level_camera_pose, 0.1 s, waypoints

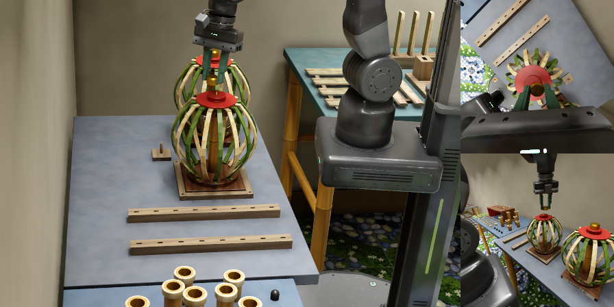R -3 696 1726, -8 99 -14, -90 -1 43, 29. Base. Camera 1742, 3 46 89, 100 -5 0
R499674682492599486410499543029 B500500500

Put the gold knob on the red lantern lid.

R502675681493599486410500544000
